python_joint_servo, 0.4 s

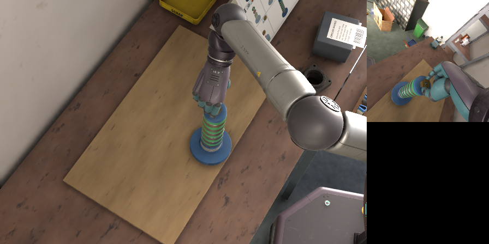R joints -11 58 -61 80 -104 -100 40, 545 -100 266, 0 0 -100, 12 99 0, 9, tips 15 30 123, 16 65 124, 6 43 70, -10 40 62, -21 40 56. Torso joints 785. Camera 515 515 1500, 7 -41 -91, -98 -20 1
arm.servo_j([-0.186, 1.012, -1.061, 1.404, -1.819, -1.738, 0.706])
arm.gripper.move(0.009)
arm.move_thumb(0.015, 0.030, 0.123)
arm.move_index(0.016, 0.065, 0.124)
arm.move_middle(0.006, 0.043, 0.070)
arm.move_ring(-0.010, 0.040, 0.062)
arm.move_little(-0.021, 0.040, 0.056)
torso.move(0.785)

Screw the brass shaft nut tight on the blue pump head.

arm.servo_j([-0.243, 0.972, -1.096, 1.551, -1.704, -1.588, 0.894])
arm.gripper.move(0.000)
arm.move_thumb(0.020, 0.061, 0.110)
arm.move_index(0.021, 0.036, 0.112)
arm.move_middle(0.006, 0.043, 0.065)
arm.move_ring(-0.010, 0.041, 0.058)
arm.move_little(-0.021, 0.040, 0.053)
